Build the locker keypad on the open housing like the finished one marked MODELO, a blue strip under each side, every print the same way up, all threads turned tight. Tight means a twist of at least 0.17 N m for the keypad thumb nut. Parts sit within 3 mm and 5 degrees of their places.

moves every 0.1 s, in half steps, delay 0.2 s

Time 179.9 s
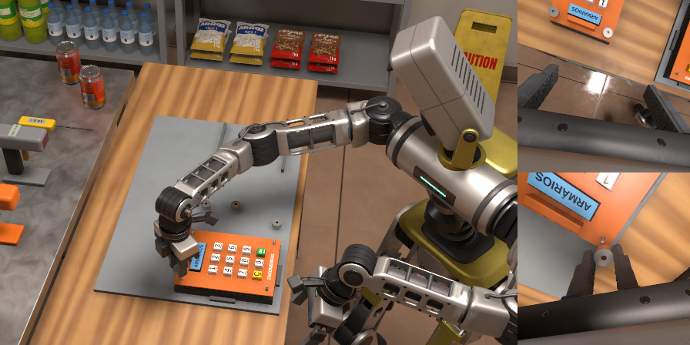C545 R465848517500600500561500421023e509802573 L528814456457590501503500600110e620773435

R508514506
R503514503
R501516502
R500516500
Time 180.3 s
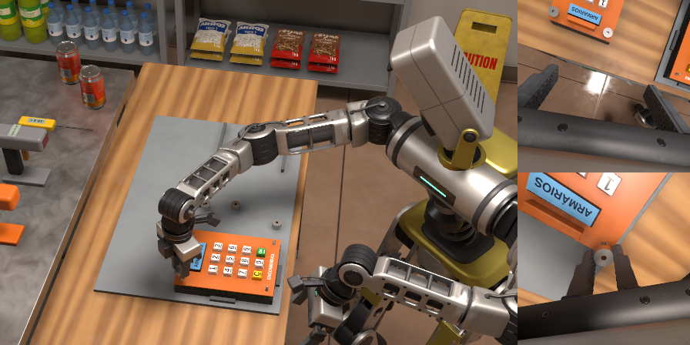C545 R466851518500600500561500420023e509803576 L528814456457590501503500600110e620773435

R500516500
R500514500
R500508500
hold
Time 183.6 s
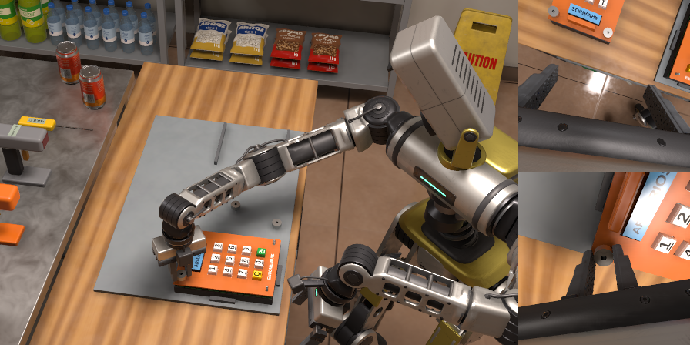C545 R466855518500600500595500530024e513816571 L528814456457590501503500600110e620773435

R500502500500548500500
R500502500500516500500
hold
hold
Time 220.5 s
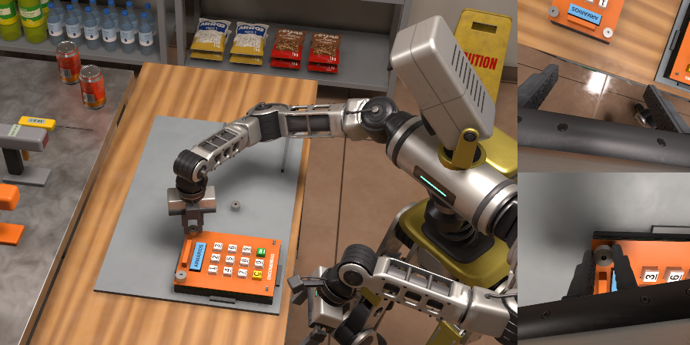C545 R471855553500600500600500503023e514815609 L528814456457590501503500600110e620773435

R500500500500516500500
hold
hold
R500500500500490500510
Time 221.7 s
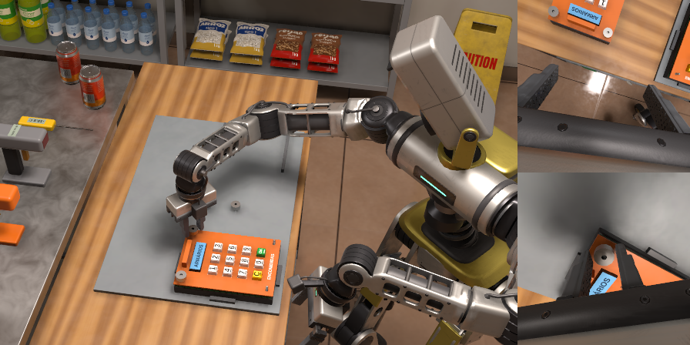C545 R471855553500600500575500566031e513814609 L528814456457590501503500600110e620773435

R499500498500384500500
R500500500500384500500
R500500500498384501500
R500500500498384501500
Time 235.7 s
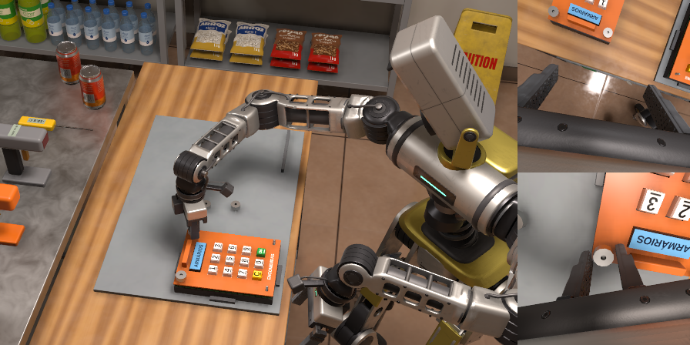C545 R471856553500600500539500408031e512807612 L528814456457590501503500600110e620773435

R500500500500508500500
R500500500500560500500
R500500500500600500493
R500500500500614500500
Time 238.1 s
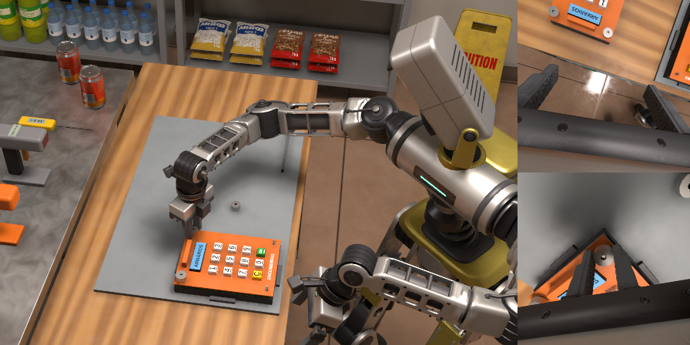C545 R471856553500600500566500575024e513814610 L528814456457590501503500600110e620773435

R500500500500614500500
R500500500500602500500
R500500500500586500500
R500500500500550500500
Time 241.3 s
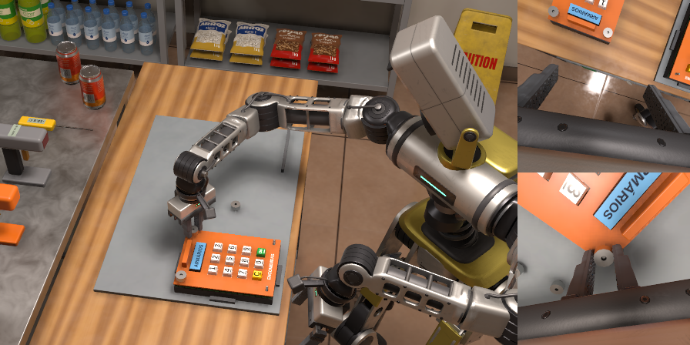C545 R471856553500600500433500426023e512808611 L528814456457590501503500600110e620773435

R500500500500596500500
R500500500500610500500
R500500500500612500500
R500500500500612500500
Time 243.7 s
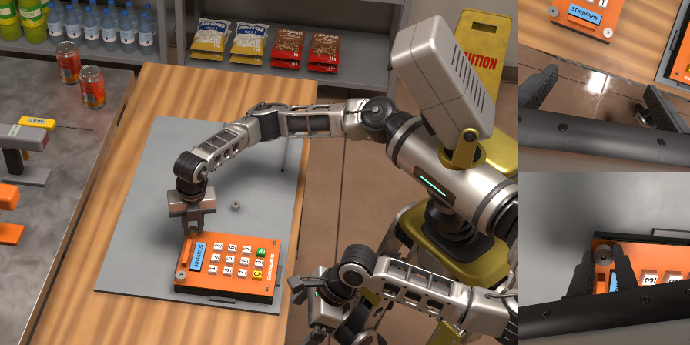C545 R471856553500600500599500516024e514815609 L528814456457590501503500600110e620773435

R500500500500528500500
R500500500500516500500
hold
hold
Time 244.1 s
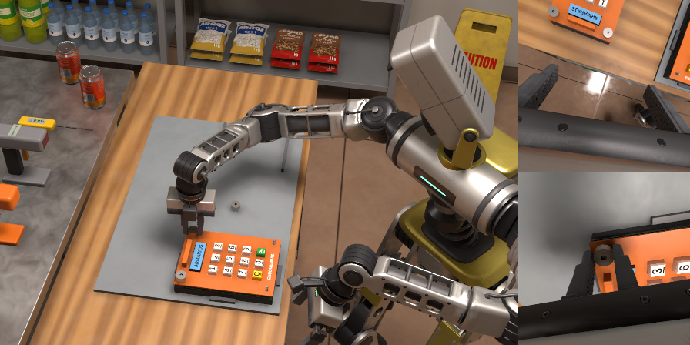C545 R471856553500600500600500493024e514816609 L528814456457590501503500600110e620773435

R500500500500514500500
R500500500500526500500
R500500500500526500500
R500500500500522500500
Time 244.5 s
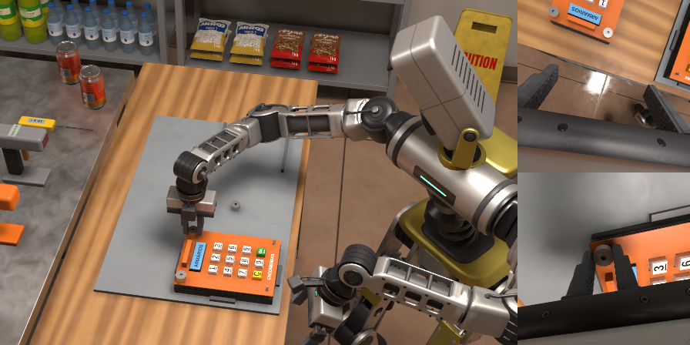C545 R471856553500600500599500485023e514816609 L528814456457590501503500600110e620773435

R500500500500512500500
hold
hold
R500500500500500500510
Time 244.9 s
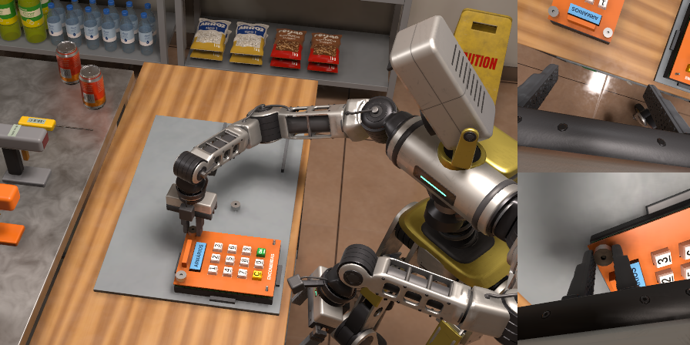C545 R471856553500600500596500473022e514816609 L528814456457590501503500600110e620773435

R500500500500500500508
hold
hold
R501490502
R501474502500498500500
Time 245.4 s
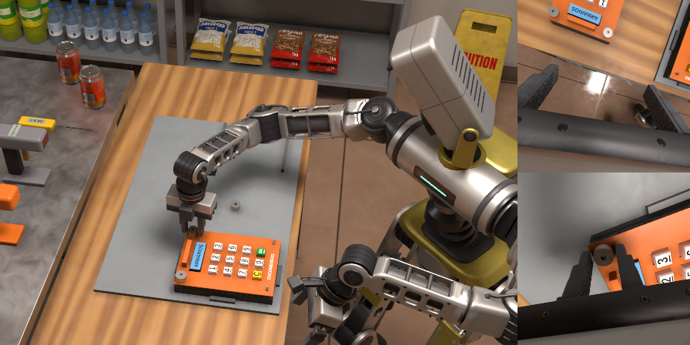C545 R471856553500600500596500473030e514817609 L528814456457590501503500600110e620773435

R507470508500484500500
R518482520500460500500
R529494535500434500500
R540500549500410500500
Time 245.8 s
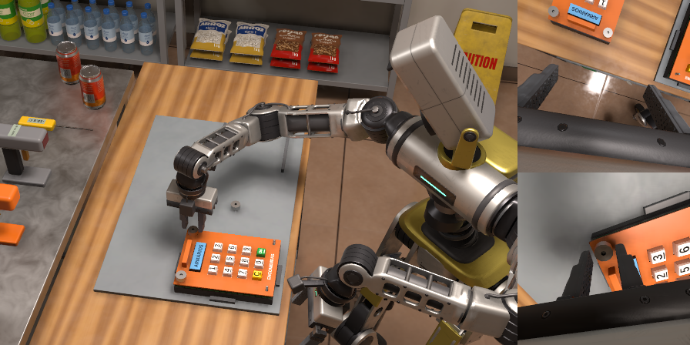C545 R471852553500600500597500478030e513815609 L528814456457590501503500600110e620773435

R545500553499398498509
R546500555499394498500
R546500555500392500500
R546500557500392500500
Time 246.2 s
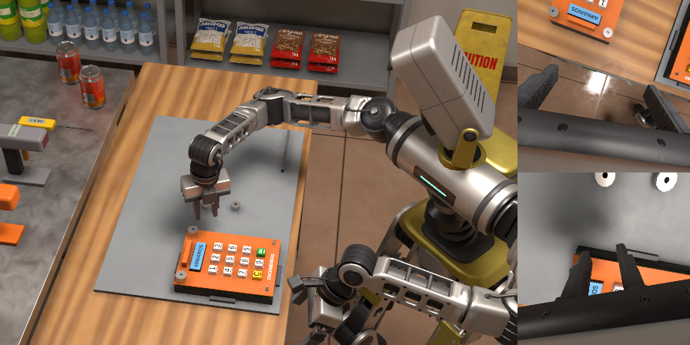C545 R480851563500600500592500540040e518811623 L528814456457590501503500600110e620773435

R546500555500394500500
R545500553500396500500
R538504545499414498500
R526508530501440498500
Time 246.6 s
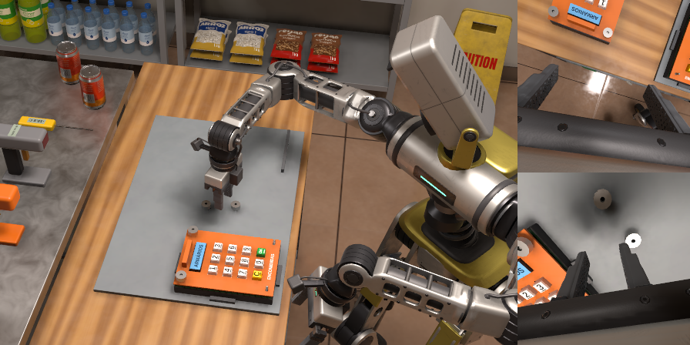C545 R490851576499600500534500594039e526801638 L528814456457590501503500600110e620773435

R513508517500466500500
R504504507500486500500
hold
hold
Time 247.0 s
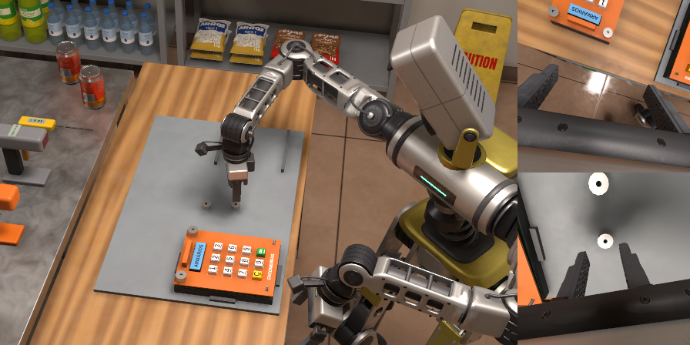C545 R496852583500600500486500599039e533791645 L528814456457590501503500600110e620773435

R499500498
hold
R500504500500490500500
R500512500500468500500
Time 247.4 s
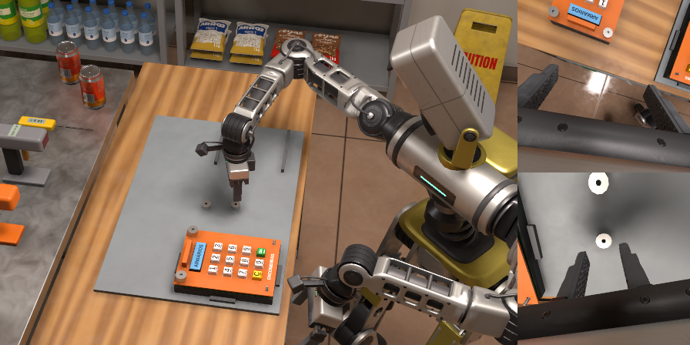C545 R496853583500600500484500599039e533791645 L528814456457590501503500600110e620773435

R500522500500456500500
R500534500500458500500
R500540500500470500500
R498542501500486500500
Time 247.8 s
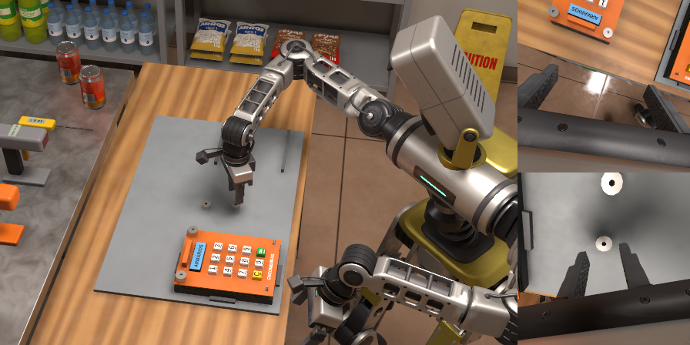C545 R496856583500600500461500592039e533792645 L528814456457590501503500600110e620773435

R500534500500496500500
R500522500
R500510500500500500460
hold
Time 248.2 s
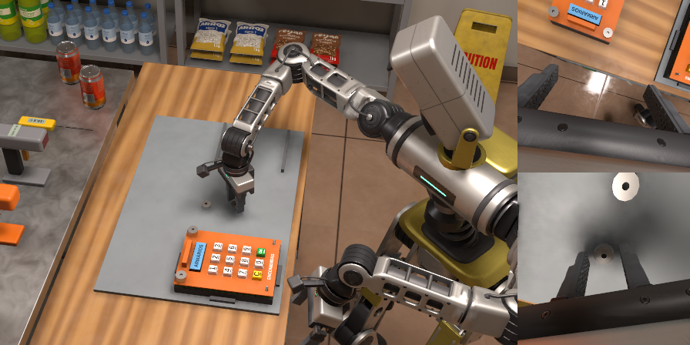C545 R496864583500600500452500588039e532794644 L528814456457590501503500600110e620773435

R500500500
hold
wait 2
R501476496500494500500
R503448491500484500500
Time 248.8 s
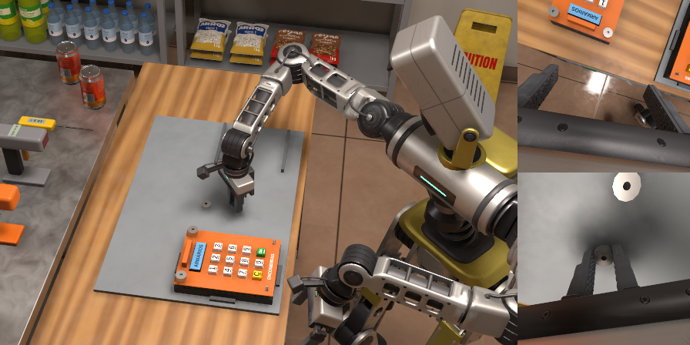C545 R496865583500600500452500588023e532795644 L528814456457590501503500600110e620773435

R507420475500462500500
R510408457500436500500
R515430445500414500500
R517462439500402500500e461540453
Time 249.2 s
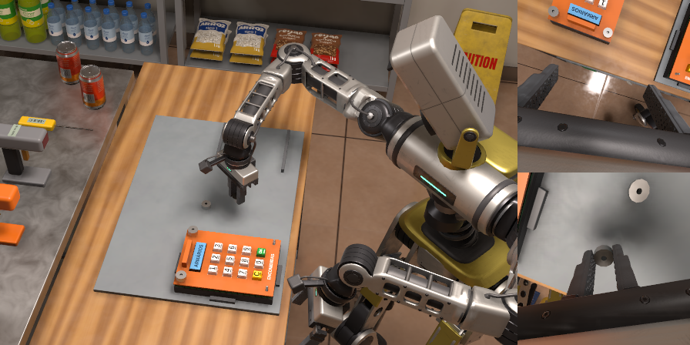C545 R497852579500600500434500575023e531794643 L528814456457590501503500600110e620773435

R516484435500398500500e462544449
R516494435500398500500e461540440
R518502434499398498500
R518500434500398500500
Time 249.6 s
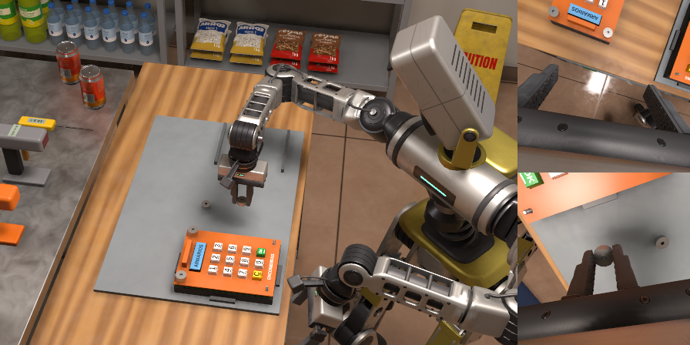C545 R501844565500600500401500510023e524803634 L528814456457590501502500600110e620773435

R518500434500398500500e472514440
R518500434500396500500e471490446
R516500435498396501500e474486449
R517500437498398501500e478490446
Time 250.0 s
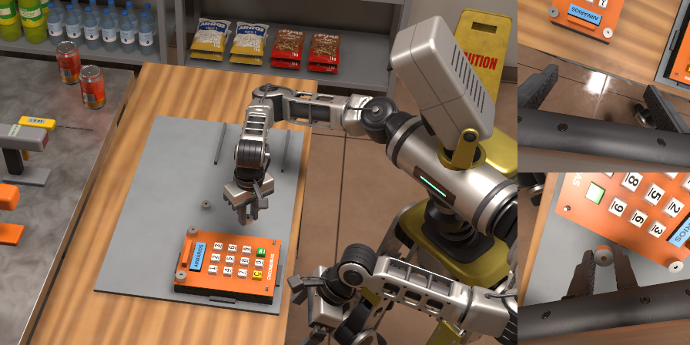C545 R505844551500600500423500437023e516809620 L528813456457590501503500600110e620773435

R519500436500398500500e480492439
R519500436500398500500e482486439
R518500434500398500500e485490442
R516500435500396500500e489496434
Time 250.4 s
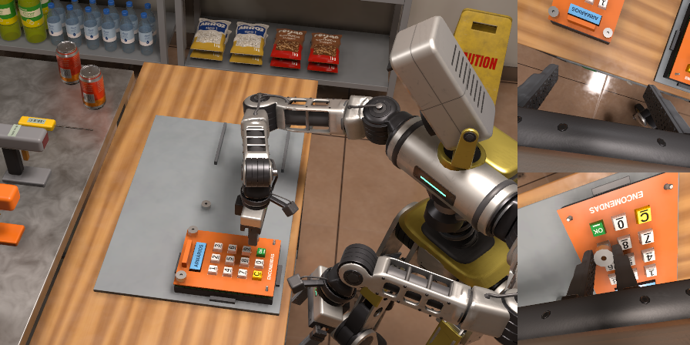C545 R509844536500600500491500400023e511807608 L528814456457590501503500600110e620773435

R516500435500396500500
R519500436498398499500e494484443
R517504439498402499500e496480445
R515508444500408500500e500490444
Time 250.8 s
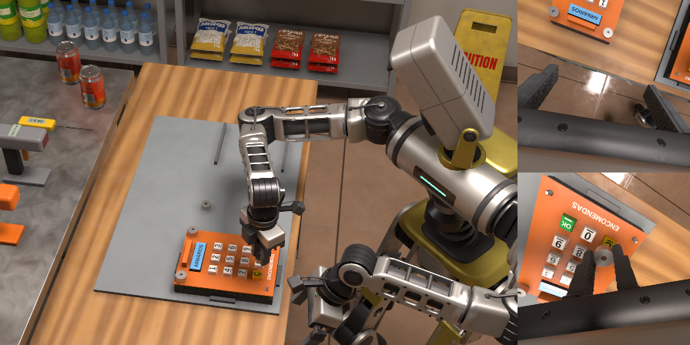C545 R512844522500600500564500423023e508805593 L528814456457590501502500600110e620773435

R512518457500430500500
R507524473498458501500
R503518489498480501500
hold
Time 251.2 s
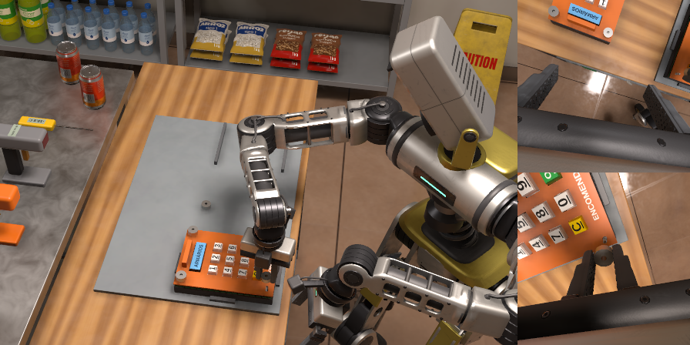C545 R515847511500600500596500473023e508803582 L528814456457590501502500600110e620773435

hold
hold
R502504506
R503510510
R500514508
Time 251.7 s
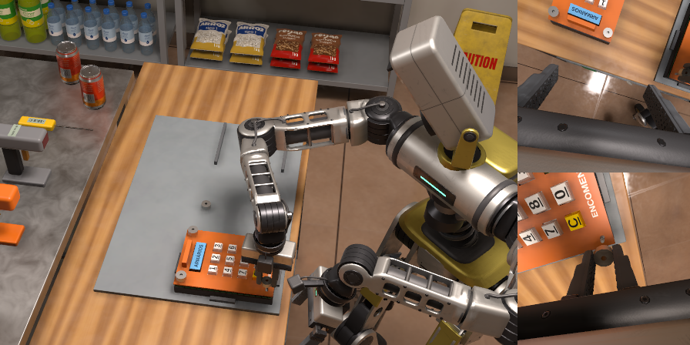C545 R515849510500600500598500478023e508804581 L528814456457590501503500600110e620773435

R499514504
R501516502
R501516502
R500516500
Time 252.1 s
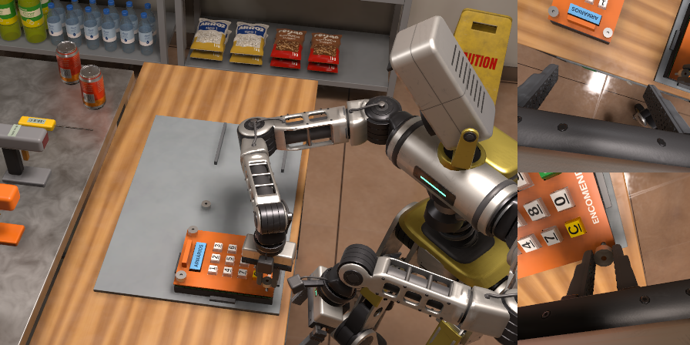C545 R516851511500600500598500478023e508805583 L528814456457590501503500600110e620773435

R500514500
R500508500
hold
hold
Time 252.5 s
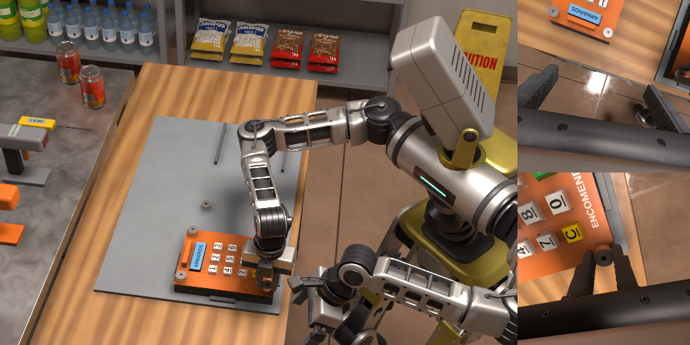C545 R516855511500600500598500478023e508807583 L528814456457590501503500600110e620773435

R499500498500508500504
R499500498500524500500
R500500500500562500500
R500500500500596500500
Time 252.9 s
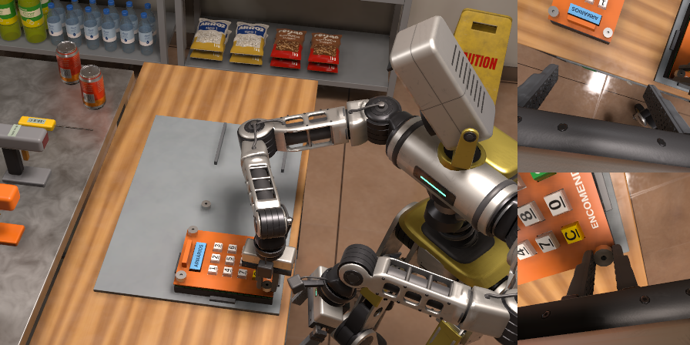C545 R516855511500600500597500476023e508807583 L528814456457590501503500600110e620773435

R500500500500610500500
R500500500500614500500
R500500500500614500500
R502500499500614500500
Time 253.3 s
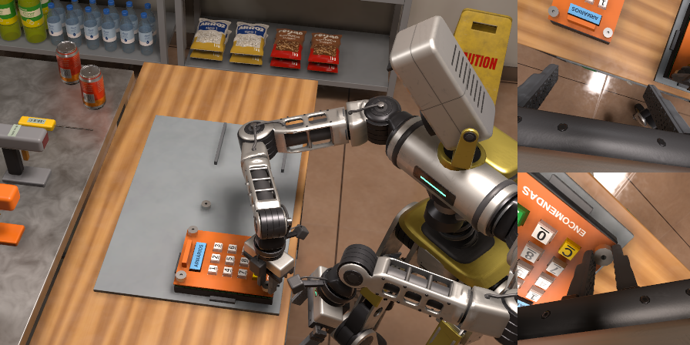C545 R516855511500600500564500423023e509808583 L528814456457590501503500600110e620773435

R502500499500614500500
R502500499500614500500
R501500498499614498500
R501500498499614498500
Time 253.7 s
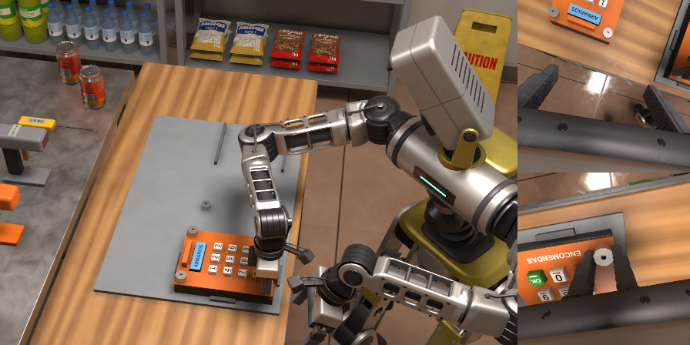C545 R516855511500600500482500402023e509810583 L528814456457590501503500600110e620773435

R499500498500614500500
R499500498500614500500
R499500498500614500500
R499500498500614500500e498494501
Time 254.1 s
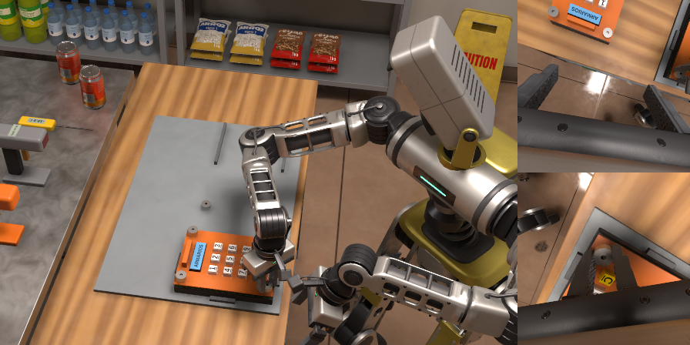C545 R516855512500600500413500450023e510813582 L528814456457590501503500600110e620773435

R499500498500614500500
R499500498500614500500
R499500498500616500500
R498500499500616500500e498492501
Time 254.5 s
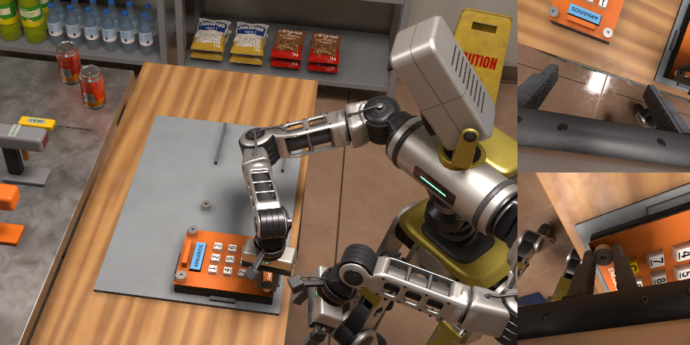C545 R516855512500600500406500534023e510813582 L528814456457590501503500600110e620773435

R498500499500614500500
R498500499500614500500
R498500499500614500500
R498500499501614502500e498492501
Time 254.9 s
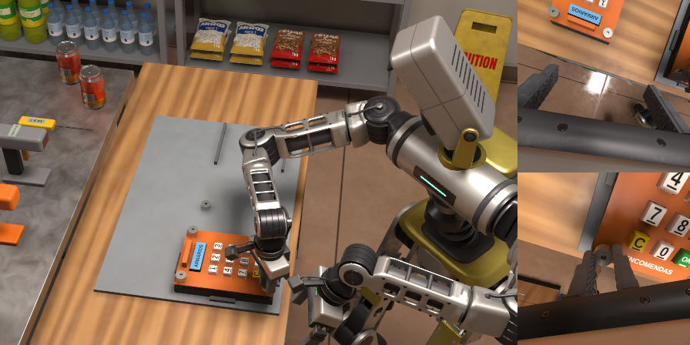C545 R516855512500600500466500594023e510813582 L528814456457590501503500600110e620773435

R498500501501616502500
R498500501500614500500e499498502
R498500501500600500500
R498500501500582500500
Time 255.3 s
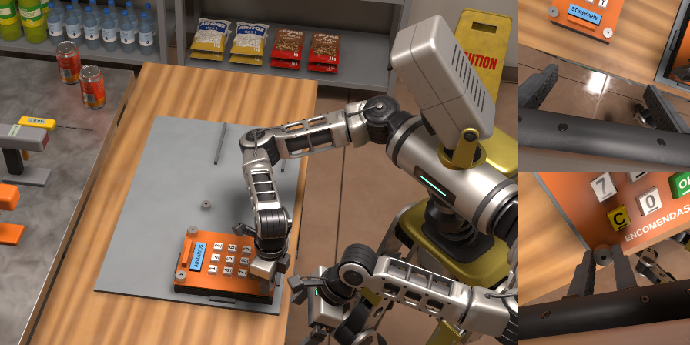C545 R516855511500600500550500587023e510813582 L528814456457590501503500600110e620772435

R498500501500548500500
R498500501500518500500
hold
hold
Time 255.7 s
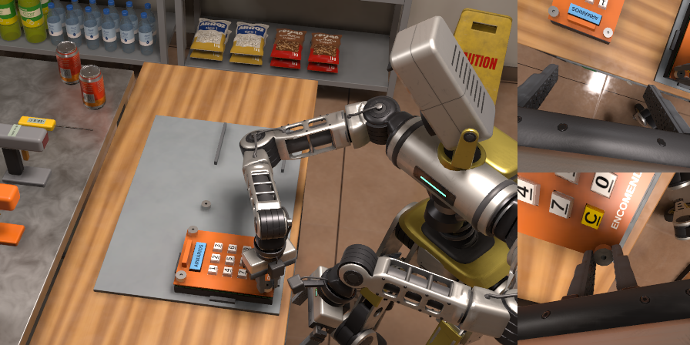C545 R516855511500600500590500544023e510814582 L528814456457590501503500600110e620773435

R498500501500490500510
R498500501500472500508
R498500501500436500500
R500500500500402500500
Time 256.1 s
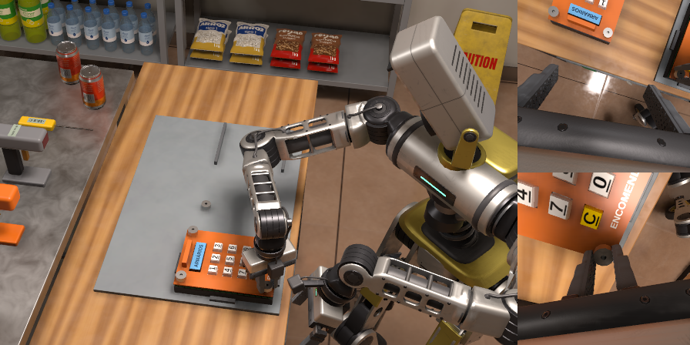C545 R516855511500600500590500544024e510814582 L528814456457590501503500600110e620773435

R502500499500388500500
R502500499500384500500
R500500500500384500500
R500500500500384500500
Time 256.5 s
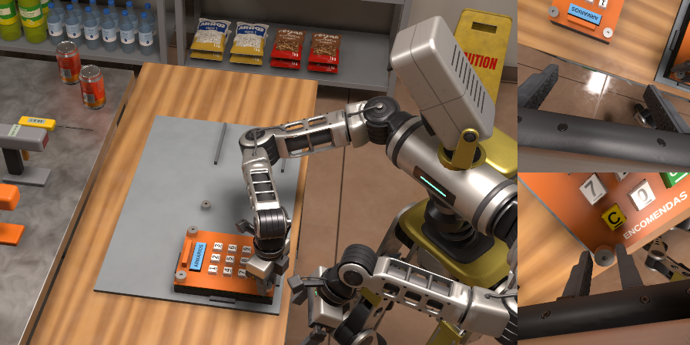C545 R516855511500600500545500590031e510812582 L528814456457590501503500600110e620773435

R500500500498384501500
R500500500500384500500
R500498500500384500500
R500500500500384500500
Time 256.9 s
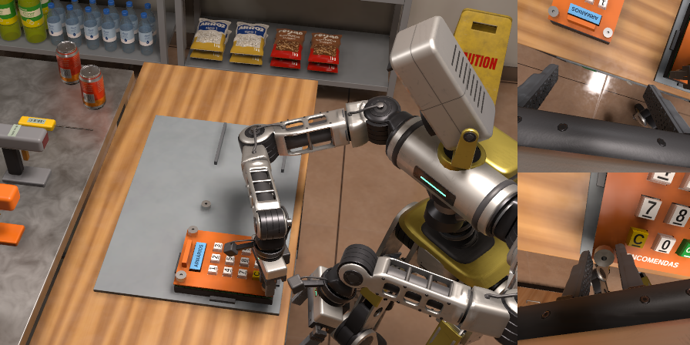C545 R516855511500600500459500591031e509810583 L528814456457590501503500600110e620773435

R500500500500384500500
R500500500500384500500
R500500500500384500500
R500500500500382500500
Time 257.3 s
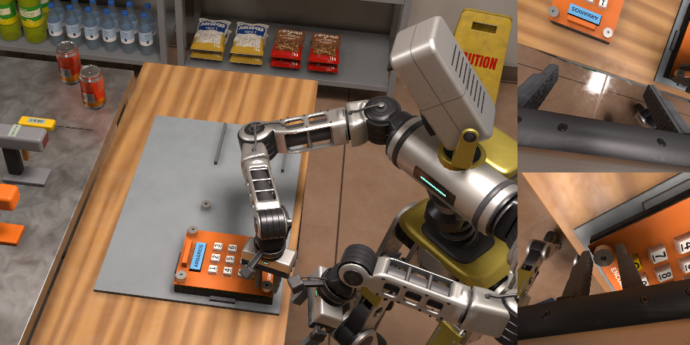C545 R516855511500600500403500526031e509808583 L528814456457590501503500600110e620773435

R500500500500382500500
R500500500500384500500
R500500500500384500500
R500500500500384500500
